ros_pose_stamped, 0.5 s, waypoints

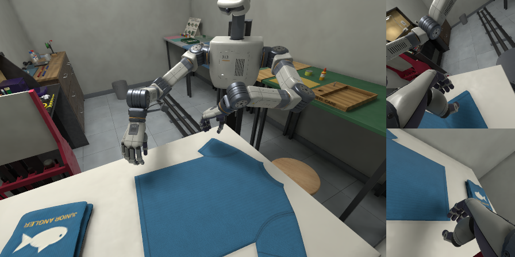R 770 -250 870, 0 0 -100, 99 14 0, 32, tips 15 23 124, 21 70 125, 4 71 126, -12 72 122, -27 74 109. L 543 -22 881, 0 0 -100, 35 94 0, 34, tips 15 -22 124, 21 -71 125, 4 -71 125, -12 -72 122, -27 -74 109. Base. Camera 1197 106 1362, -77 -26 -58, -29 96 -5
right_pose: {position: {x: 0.7700, y: -0.2502, z: 0.8697}, orientation: {x: -0.655, y: -0.755, z: 0.001, w: 0.002}}
right_gripper: {position: 0.0324}
right_thumb: {thumb_x: 0.0151, thumb_y: 0.0232, thumb_z: 0.1240}
right_index: {index_x: 0.0210, index_y: 0.0704, index_z: 0.1252}
right_middle: {middle_x: 0.0040, middle_y: 0.0708, middle_z: 0.1256}
right_ring: {ring_x: -0.0124, ring_y: 0.0717, ring_z: 0.1217}
right_little: {little_x: -0.0274, little_y: 0.0735, little_z: 0.1091}
left_pose: {position: {x: 0.5430, y: -0.0223, z: 0.8813}, orientation: {x: 0.176, y: 0.984, z: -0.002, w: 0.002}}
left_gripper: {position: 0.0335}
left_thumb: {thumb_x: 0.0152, thumb_y: -0.0222, thumb_z: 0.1244}
left_index: {index_x: 0.0209, index_y: -0.0709, index_z: 0.1251}
left_middle: {middle_x: 0.0041, middle_y: -0.0705, middle_z: 0.1248}
left_ring: {ring_x: -0.0124, ring_y: -0.0717, ring_z: 0.1217}
left_little: {little_x: -0.0273, little_y: -0.0736, little_z: 0.1091}
base: {forward: 0.0000, left: 0.0000, turn_left: 0.000}

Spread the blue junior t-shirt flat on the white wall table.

right_pose: {position: {x: 0.8173, y: -0.2414, z: 0.8412}, orientation: {x: -0.649, y: -0.761, z: -0.002, w: -0.001}}
right_gripper: {position: 0.0328}
right_thumb: {thumb_x: 0.0151, thumb_y: 0.0237, thumb_z: 0.1237}
right_index: {index_x: 0.0209, index_y: 0.0706, index_z: 0.1253}
right_middle: {middle_x: 0.0041, middle_y: 0.0709, middle_z: 0.1248}
right_ring: {ring_x: -0.0125, ring_y: 0.0716, ring_z: 0.1218}
right_little: {little_x: -0.0276, little_y: 0.0737, little_z: 0.1090}
left_pose: {position: {x: 0.5385, y: -0.0178, z: 0.8413}, orientation: {x: 0.184, y: 0.983, z: -0.001, w: 0.002}}
left_gripper: {position: 0.0331}
left_thumb: {thumb_x: 0.0153, thumb_y: -0.0227, thumb_z: 0.1237}
left_index: {index_x: 0.0209, index_y: -0.0710, index_z: 0.1251}
left_middle: {middle_x: 0.0041, middle_y: -0.0707, middle_z: 0.1249}
left_ring: {ring_x: -0.0124, ring_y: -0.0723, ring_z: 0.1216}
left_little: {little_x: -0.0276, little_y: -0.0737, little_z: 0.1090}
